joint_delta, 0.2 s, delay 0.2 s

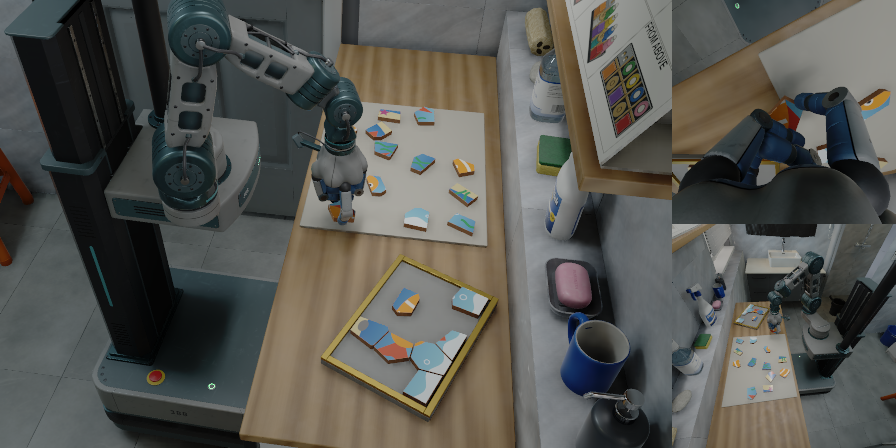R joints 72 -93 5 128 0 46 -2, 385 -52 70, 0 0 -100, 92 39 0, 0, tips 0 22 127, 32 0 158, 0 -18 94, -32 0 158. Torso joints 512. Base. Camera 536 -1071 1047, -11 70 -71, 99 17 2

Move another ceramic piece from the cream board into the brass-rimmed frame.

R487701612345504544673500t500506494i487500496m500495499r512500496 B500500500
